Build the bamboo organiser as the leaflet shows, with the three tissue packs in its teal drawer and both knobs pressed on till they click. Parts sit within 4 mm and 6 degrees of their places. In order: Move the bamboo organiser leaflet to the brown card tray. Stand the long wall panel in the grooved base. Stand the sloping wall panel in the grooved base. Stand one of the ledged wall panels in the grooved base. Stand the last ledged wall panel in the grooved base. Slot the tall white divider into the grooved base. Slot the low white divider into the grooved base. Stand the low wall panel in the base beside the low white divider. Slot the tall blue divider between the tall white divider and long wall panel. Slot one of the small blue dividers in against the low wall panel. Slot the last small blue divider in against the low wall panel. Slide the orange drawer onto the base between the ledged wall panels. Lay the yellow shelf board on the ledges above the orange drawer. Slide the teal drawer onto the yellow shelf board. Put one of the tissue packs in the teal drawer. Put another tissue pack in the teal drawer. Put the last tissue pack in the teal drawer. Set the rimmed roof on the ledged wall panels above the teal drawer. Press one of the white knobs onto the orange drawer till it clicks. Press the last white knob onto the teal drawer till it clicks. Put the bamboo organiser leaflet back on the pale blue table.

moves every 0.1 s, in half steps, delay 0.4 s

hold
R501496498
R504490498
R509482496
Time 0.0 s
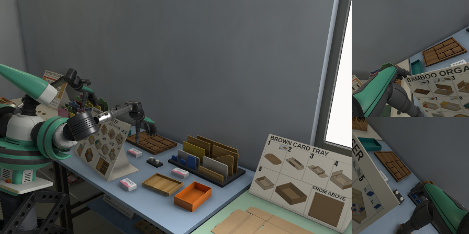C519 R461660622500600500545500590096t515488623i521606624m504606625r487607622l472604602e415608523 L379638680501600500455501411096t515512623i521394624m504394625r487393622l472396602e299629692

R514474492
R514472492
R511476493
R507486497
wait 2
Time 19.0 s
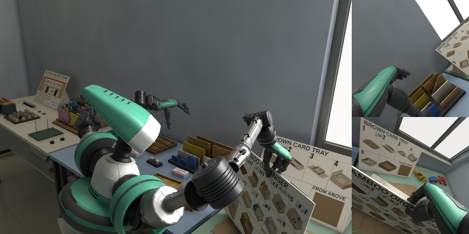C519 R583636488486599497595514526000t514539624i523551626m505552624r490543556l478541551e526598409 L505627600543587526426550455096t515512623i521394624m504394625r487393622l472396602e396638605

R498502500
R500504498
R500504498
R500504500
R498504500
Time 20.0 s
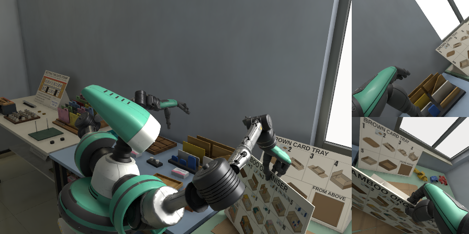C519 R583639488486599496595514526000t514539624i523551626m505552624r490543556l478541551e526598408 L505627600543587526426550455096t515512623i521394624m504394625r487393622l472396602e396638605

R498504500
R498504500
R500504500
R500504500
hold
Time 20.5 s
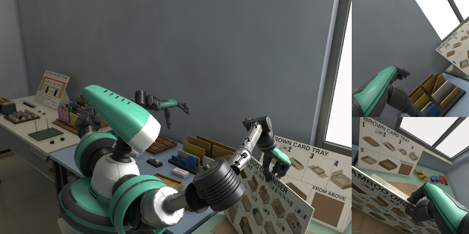C519 R584640488486599497595514526000t514539624i523551626m505552624r490543556l478541551e527599408 L505627600543587526426550455096t515512623i521394624m504394625r487393622l472396602e396638605

R498502498
R500498500
hold
R500498500
hold
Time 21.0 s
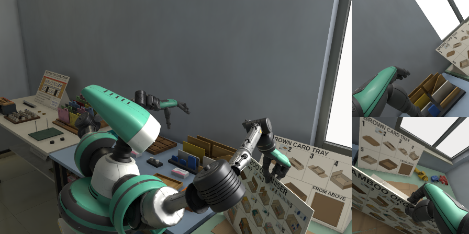C519 R584641488486599497595514526000t514539624i523551626m505552624r490543556l478541551e527599408 L505627600543587526426550455096t515512623i521394624m504394625r487393622l472396602e396638605

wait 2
R506498502500500502500
R514500504498500506500
R528504510496500510500
R538508512496500514500
R544510514494500516500
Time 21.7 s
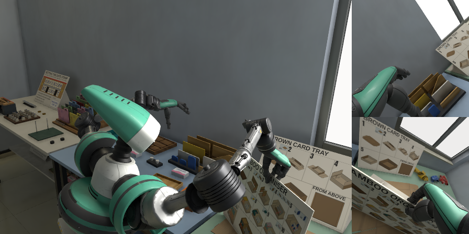C519 R584641488486599497595514526000t514539624i523551626m505552624r490543556l478541551e527599408 L505627600543587526426550455096t515512623i521394624m504394625r487393622l472396602e396638605

R546512514494500518500
R544514516494500518500e536514556
R540514514494500516500e538524552
R536516512496500514500t501518493i498490496e538530546
R532514510496500512500e532530542
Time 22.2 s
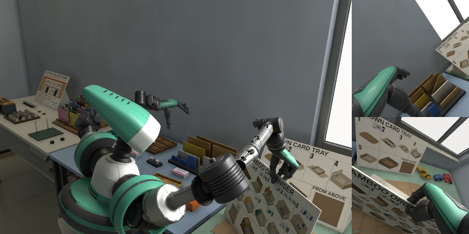C519 R591643490477597493594524526000t514539624i523551626m505552624r490543556l478541551e531598416 L505627600543587526426550455096t515512623i521394624m504394625r487393622l472396602e396638605

R526514508496500510500e526526536
R520512506496500508500e520520532
R516510506498500508500e516518528
R514508506498500508500e512516528
R510508504e510512520
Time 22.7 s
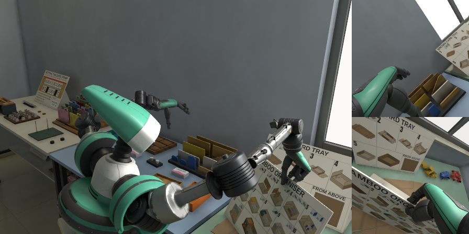C519 R599646493464593490589538525000t514539624i523551626m505552624r490543556l478541551e540604429 L505627600543587526426550455096t515512623i521394624m504394625r487393622l472396602e396638605

R506504502498500502500
R504502500
hold
R502502500
hold
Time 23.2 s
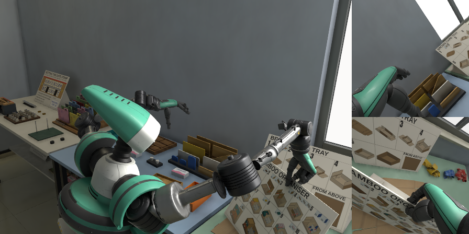C519 R604649495457589487586545524000t514539624i523551626m505552624r490543556l478541551e544608436 L505627600543587526426550455096t515512623i521394624m504394625r487393622l472396602e396638605

hold
R502500500
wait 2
R500500500
Rt502518494i498492497m500492496
Rt501508497i499496498m500496498
Rt500499500i500501500m499500500
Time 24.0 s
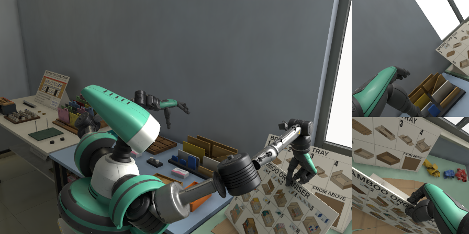C519 R605649495456589487586546523000t514538624i523550625m506551623r490543556l478541551e545609437 L505627600543587526426550455096t515512623i521394624m504394625r487393622l472396602e396638605

Rm500501500
Rt500499500i500502500m500502500
Rt500499500i500503500m500503500
Rt500497500i500504500m500504500
Rt501492500i500513501m500510501r500498504l500500503
Ri500511500r500499504l500499503
Rt501497500m501506501r500498507l501498505
Ri501502500r500499504l500499503
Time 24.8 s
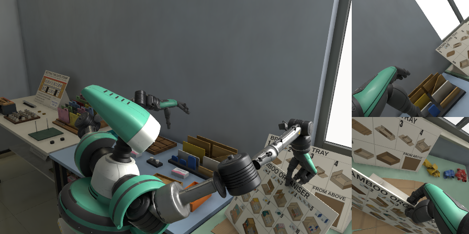C519 R605649495456589487586546523003t514535625i523552625m505553624r490543556l478541551e545608437 L505627600543587526426550455096t515512623i521394624m504394625r487393622l472396602e396638605

Rt500502500r500501503l500500502
Rr500500502l500500502
Rr500499503
Rl501500502
hold
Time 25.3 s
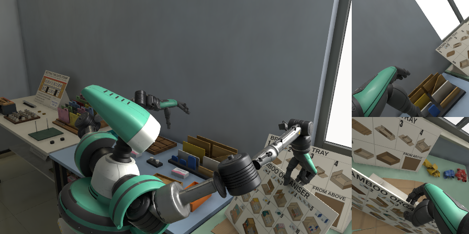C519 R605649495456589487586546523021t515528625i523564625m506563625r490541562l478540556e545608437 L505627600543587526426550455096t515512623i521394624m504394625r487393622l472396602e396638605

hold
Rl500499501
Lr500504501
Li501500500m501500500r500524499l501512505
Rm500501501 Li502500500m502500500r501558481l504543504
Li502500500r502558455l507562480
Rm500501500 Lr502535451l505548456
Lr501509469l502520458
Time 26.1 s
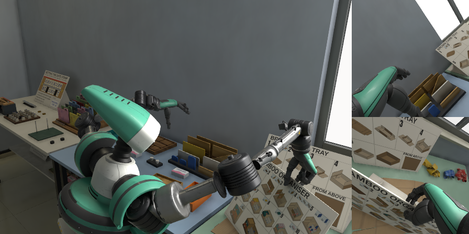C519 R605649495456589487586546523019t515530625i524564626m506563625r490540566l478539559e545608437 L505627600543587526426550455096t515512623i521394624m504394625r487394622l472396602e396638605

Lr501501490l501502479
Lr501500498
Lr500500498l501500498 E504498
E522489
Lr500500498 E552474
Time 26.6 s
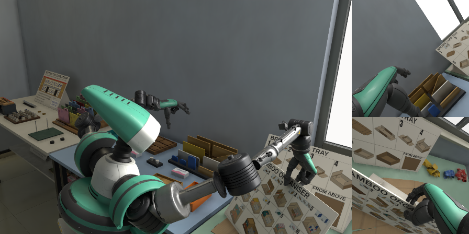C519 R605649495456589487586546523020t515530625i524564626m506565625r490540566l478539559e545608437 L505627600543587526426550455096t515512623i523394624m506394625r489460572l478462568e396638605

Lr500500498l500500499 E587456
Lr500500498 E618441
Ll500499499 E637431
E641429
Ll500499499 E629435
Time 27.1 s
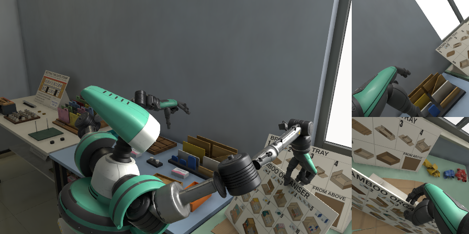C519 R605649495456589487586546523020t515530625i524564626m506565625r490540566l478539559e545608437 L505627600543587526426550455096t515512623i523394624m506394625r490460568l479462561e396638605

E603448
E566467
hold
hold
hold
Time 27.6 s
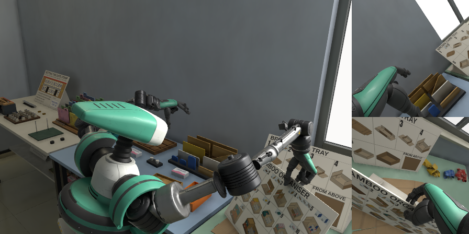C519 R605649495456589487586546523020t515530625i524564626m506565625r490540566l478539559e545608437 L505627600543587526426550455096t515512623i523394624m506394625r490460567l479461560e396638605

hold
hold
hold
R503494500 L509506508498498501500t500498501i500505501m500502500
R507486502 L520514520498498504500t500493501i500511501m500508500
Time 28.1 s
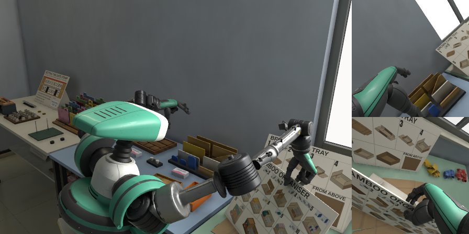C519 R605649495456589487586546523020t515530625i524564626m506565625r490540566l478539559e545608437 L505627600543587526426550455096t515512623i523394624m506394625r490460566l478461560e396638605

R514472505e506508524 L540528538495496506500t500489501i501514501m500512500
R516462508e516530531 L554536549492494509500t500488501i501512500m500512500
R514454505502498499500e518536526 L564542559491492512500t500488500i500511500m500512500
R507452502502498496500e516536521 L566546562491490512500t500488500i500511500m500512500
R495450496504498489500e513532490 L570548567491490512500t500488500i500511500m500512500
R473448491510494477500e505516438 L577552572490490513500t500488500i500512500m500512500
R455446484516492465500e490500393 L581554579490488513500t500490500i500512500m500512500
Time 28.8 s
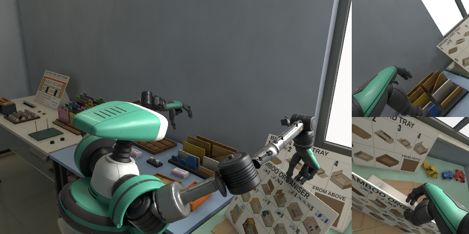C519 R607644496457589487586545524020t515530625i524564626m506565625r490540566l478539559e546611441 L512631607538589523425545451079t515501624i524410626m506406625r490460566l478461560e402638607

R437458481519488460500 L578554574490488513500t500490500i500513500m500512500
R428470480521486456500 L574550569491490512500t500490500i500506500m501512500
R419472477523484452500 L578552574491490512500t500490500i500504500m501505500
R412472475525484445500 L583558580490488513500t500496500m500504500e605498484
R409478474525484445500 L583558580490488513500t500496500e612496474
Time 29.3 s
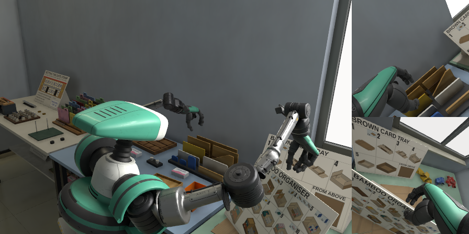C519 R604632495471595491591530529020t515530625i524564626m506565625r490540566l478539559e548616433 L530645624525595517425531442041t515483625i524428626m506425625r490460566l478461560e420638611

R412486475525484448500 L579554575491490512500t500496499i499503499m500504499r500499499e617496462
R424496478523486454500 L566550562495492509500t500498500i500501500m500501500
R438508482517488464500 L554546549495492506500
R459518489512490476500 L533536533498494504500m500499500
R476520496506494488500 L518524516
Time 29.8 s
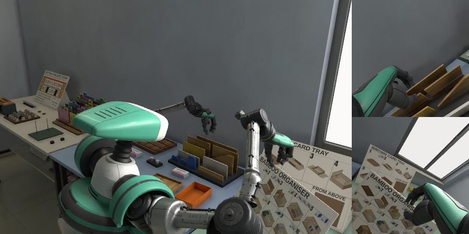C519 R588625490512599508590486541020t515530625i524564626m506565625r490540566l478539559e538624402 L547658641513599510427516433022t515472625i524436626m506436626r490460566l478461560e445638608

R489516499502498496500 L506512508r500500501
hold
hold
hold
hold
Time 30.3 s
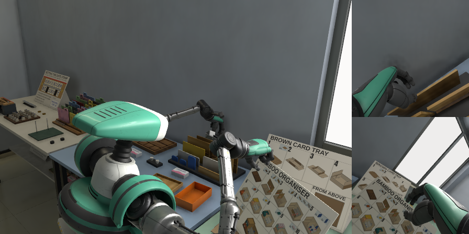C519 R574626486542587525575451544020t515530625i524564626m506565625r490540566l478539559e527635387 L560670653504600504431506428018t515470625i524437626m506437625r490459566l478461559e466638598

R500500500
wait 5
L496512498
L492526496
L489542496
L492548496502500499500
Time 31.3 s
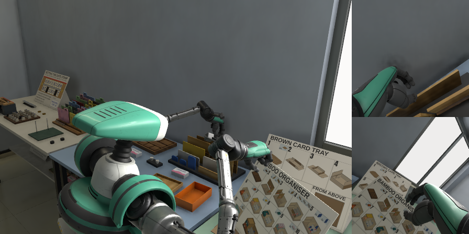C519 R573627486543587525575450544020t515530625i524564626m506565625r490540566l478539559e527636386 L561671654505600505431507428018t515470625i524437626m506437625r490459566l478461559e466639598

L495540496
L498526497
L500510497
L500504500
hold
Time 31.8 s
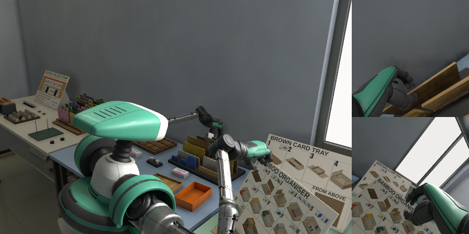C519 R573627486543587525575450544020t515530625i524564626m506565625r490540566l478539559e527636386 L559679653505600506431508428018t515470625i524437626m506437625r490459566l478461559e462643601

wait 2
Lt500494500i500506500m500505501
Lm500505501
Lt500494500i500507500m500505500
Lt500494499i500507499m500507499
Lt500495499i500507499m500506499
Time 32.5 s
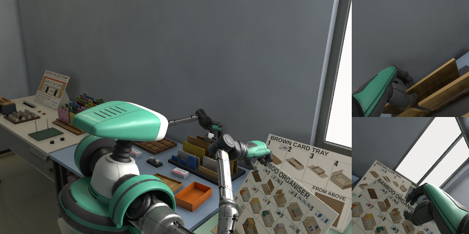C519 R573627486543587525575450544020t515530625i524564626m506565625r490540566l478539559e527636386 L559682653505600506431508428018t515470625i524437626m506437625r490459566l478461559e461645601

Lt500499500i499502500m500506500
Lt500495498i499503499m500501499r500500499
Lt501489496i498504498m499502498r500500497l501500498
Lt501484494i498507497m499504496
Lm499506497r500500497l501500497
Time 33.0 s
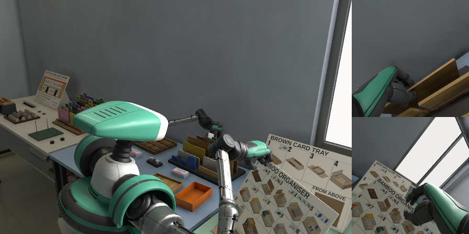C519 R573627486543587525575450544020t515530625i524564626m506565625r490540566l478539559e527636386 L559681653505600506431508428003t515464625i525446626m507446626r490459566l478461559e461645601

Lr500500497
Lr500500497l500500498
Lr500500497l500500498
hold
L497496500r500499497l500499498
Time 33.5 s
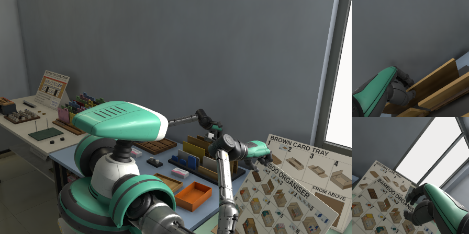C519 R573627486543587525575450544020t515530625i524564626m506565625r490540566l478539559e527636386 L559682653505600506431508428001t515462624i523446626m506445625r490460563l479461557e461645601

hold
Lt501487496r500499497l500499498
hold
hold
L500494500r499499499l500499499
L500490500
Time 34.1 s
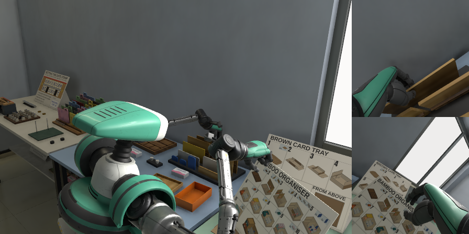C519 R573627486543587525575450544020t515530625i524564626m506565625r490540566l478539559e527636386 L559681653505600506431508428001t515462624i523446626m506446625r490459558l479460553e460645601

L500484500
L499478498
L499464498
L499450498
L502434499
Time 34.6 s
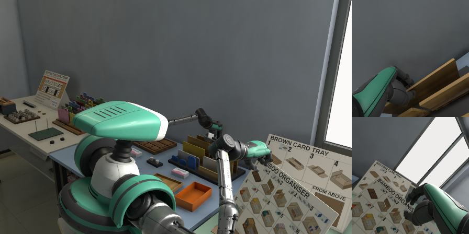C519 R573627486543587525575450544020t515530625i524564626m506565625r490540566l478539559e527636386 L559681653506600506431508428002t515462624i523446626m506446625r490458556l478458551e461644601

L502424499
L500412500
L497408500e520450480
L489410499e509450485
L478418497
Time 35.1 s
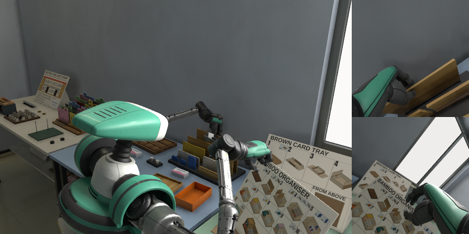C519 R573627486543587525575450544020t515530625i524564626m506565625r490540566l478539559e527636386 L559669653506600506431508428002t515462624i523446626m506446625r490458556l478458551e462640600

L464434495501500502500
L449448494
L434468493
L420482491500500503500
L406496490
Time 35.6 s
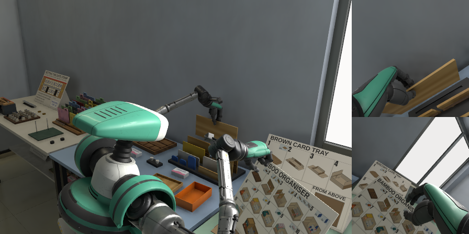C519 R573627486543587525575451544020t515530625i524564626m506565625r490540566l478539559e527636387 L556648653506600506431508428001t515462624i523446626m506446625r490458556l478458551e465630597

L399504487500500503500
L396508487500500503500e395518528
L398508486500502503500e398516519
L405508488500502503500e406514510
L413506489
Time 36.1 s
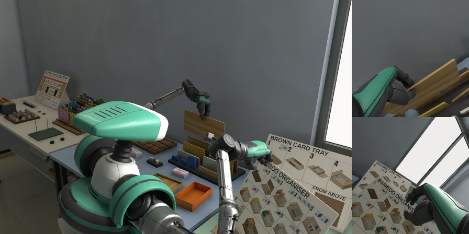C519 R573627486543587525575451544020t515530625i524564626m506565625r490540566l478539559e527636387 L538642651504600507431508428001t515462624i523446626m506446625r490458556l478458551e447631606

L428504493498500504500
L443504491
L461504495
L475502497
L486500498
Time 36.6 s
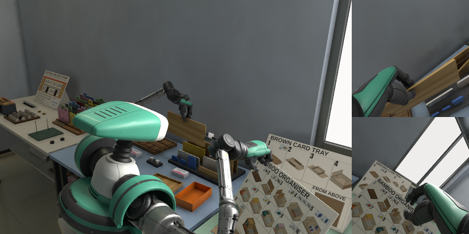C519 R573627486543587525575450544020t515530625i524564626m506565625r490540566l478539559e527636387 L514644648503600508430508429001t515462624i523446626m506446625r490458556l478458551e422635610

hold
hold
hold
hold
hold
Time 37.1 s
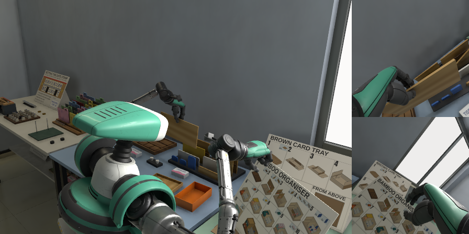C519 R573627486543587525575450544020t515530625i524564626m506565625r490540566l478539559e527636387 L506645647502600508430507429001t515462624i523446626m506446625r490458556l478458551e413637610

B499506500
B497516500
B495528499
B493537499
B491546499
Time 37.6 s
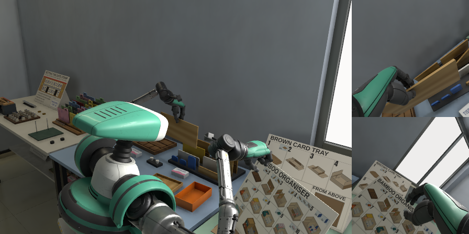C519 R573627486543587525575450544020t515530625i524564626m506565625r490540566l478539559e527636387 L506645647502600508430507429001t515462624i523446626m506445625r490458556l478458551e413637610

B490552499
B490556499
B490556499
B490554499
B491548499
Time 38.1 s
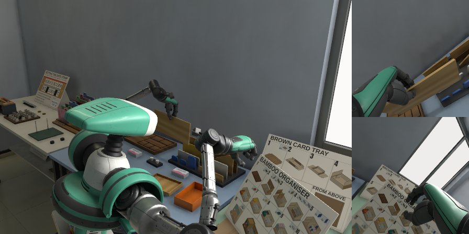C519 R562627499543587525575451544020t515530625i524564626m506565625r490540566l478539559e517636397 L495645660502600508430507429001t515462624i523446626m506445625r490458556l478458551e404637621

B493541499
B495531499
B496521500
hold
hold
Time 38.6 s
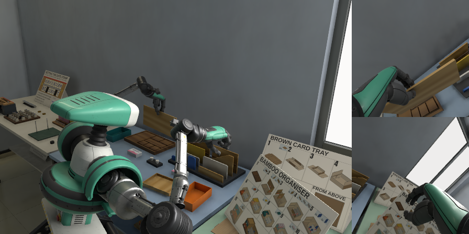C519 R544627519543587525575450544020t515530625i524564626m506565625r490540566l478539559e499636418 L477645681502600507430507429001t515462624i523446626m506445625r490458556l478458551e386637642

hold
hold
hold
hold
hold
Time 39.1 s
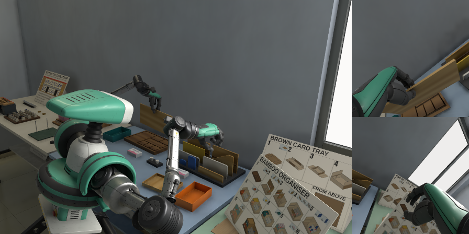C519 R539627524543587525575450544020t515530625i524564626m506565625r490540566l478539559e493636425 L473645686502600507430507429001t515462624i523446626m506445625r490458556l478458551e380637649

hold
L501502504
L500506516
L502512529
L503516539
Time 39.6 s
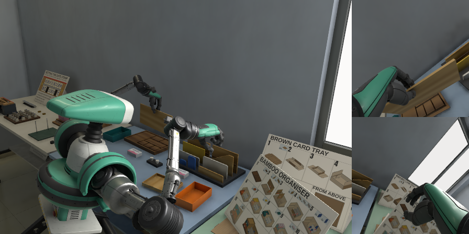C519 R539627524543587525575450544020t515530625i524564626m506565625r490540566l478539559e493636425 L473645686502600507430507429001t515462624i523446626m506445625r490458556l478458551e380637649

L504522550
L504528563
L505534575502500499500
L506538582
L506540585t500488496i499508497r500499500
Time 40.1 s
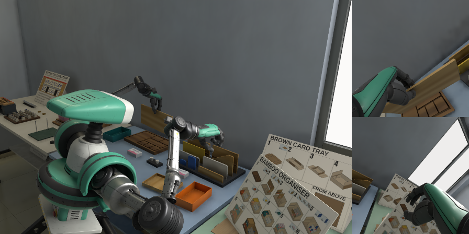C519 R539627524543587525575450544020t515530625i524564626m506565625r490540566l478539559e493636425 L474648692502600507430506429001t515462624i523446626m506445625r490458556l478458551e381637649

L506538585
L506538582
L507536576503500498500
L506536566
L505532555
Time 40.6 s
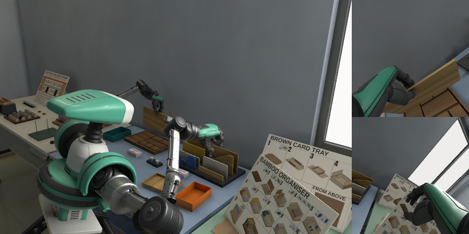C519 R539627524543587525575450544020t515530625i524564626m506565625r490540566l478539559e493636425 L475658711502600507430506429001t515462624i524446626m506445625r490457556l478458551e388639650

L504526540
L502522529
L501516517
L501510507
L501502502
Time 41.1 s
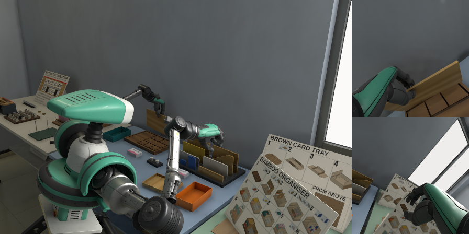C519 R539627524543587525575450544020t515530625i524564626m506565625r490540566l478539559e493636425 L477667728502600507430507429001t514462624i524447625m506445625r490457556l478458551e400640649

hold
hold
Lt501487495
hold
hold
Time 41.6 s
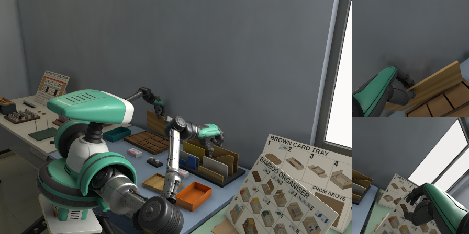C519 R539627524543587525575450544020t515530625i524564626m506565625r490540566l478539559e493636425 L477671731502600508430507429001t514462624i524447625m506445625r490457556l478458551e404641648

L499502498501498502500
L498506497501496502500
L498512494501494502500
L498514494501492502500e484500502
L498512494501492502500
